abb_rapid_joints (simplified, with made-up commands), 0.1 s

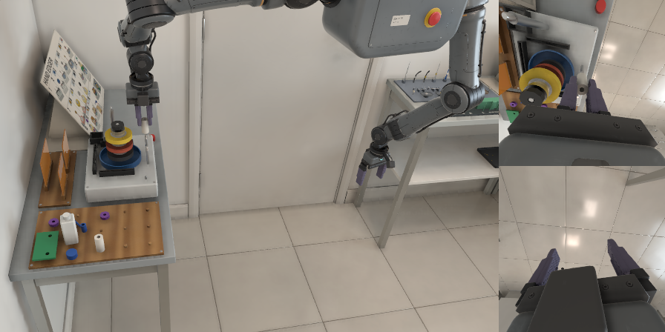R joints -22 11 -9 68 -8 -44 12, 170 -270 669, 0 0 -100, 12 -99 0, 94. L joints 30 83 -64 92 -56 -6 -95, 321 562 981, 0 -1 -100, -17 -99 1, 21. Torso joints 636. Base. Camera -919 796 1777, 71 -35 -61, -38 -92 8
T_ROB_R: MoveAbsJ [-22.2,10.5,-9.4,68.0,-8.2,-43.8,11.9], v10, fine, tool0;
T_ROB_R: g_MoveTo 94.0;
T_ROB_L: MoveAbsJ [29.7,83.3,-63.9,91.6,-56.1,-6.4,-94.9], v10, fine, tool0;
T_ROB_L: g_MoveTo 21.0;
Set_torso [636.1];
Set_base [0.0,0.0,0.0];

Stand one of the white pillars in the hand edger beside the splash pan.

T_ROB_L: MoveAbsJ [29.4,81.7,-64.1,90.1,-55.8,-7.3,-95.4], v80, fine, tool0;
T_ROB_L: g_MoveTo 0.0;
